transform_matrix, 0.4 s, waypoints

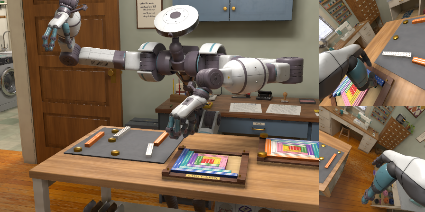R 632 -406 1258, 0 0 -100, 100 0 0, 119, tips 21 -14 152, 30 130 154, 6 130 155. L 810 327 940, 2 -3 -100, -93 37 -3, 12, tips 24 -35 133, 26 -81 135, 9 -54 92. Base. Camera 2043 883 1383, -86 -45 -23, -46 89 -1
right matrix: -0.001 1.000 0.000 0.632 1.000 0.001 0.003 -0.406 0.003 0.000 -1.000 1.258; gripper: 0.119; thumb: 0.021 -0.014 0.152; index: 0.030 0.130 0.154; middle: 0.006 0.130 0.155
left matrix: -0.374 -0.927 0.023 0.810 -0.927 0.374 -0.031 0.327 0.021 -0.033 -0.999 0.940; gripper: 0.012; thumb: 0.024 -0.035 0.133; index: 0.026 -0.081 0.135; middle: 0.009 -0.054 0.092
base: 0.000 0.000 0.000

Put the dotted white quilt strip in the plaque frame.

right matrix: -0.001 1.000 0.000 0.632 1.000 0.001 0.004 -0.406 0.004 0.000 -1.000 1.258
left matrix: -0.771 -0.637 0.019 0.817 -0.637 0.770 -0.035 0.231 0.008 -0.039 -0.999 0.929; middle: 0.009 -0.055 0.092
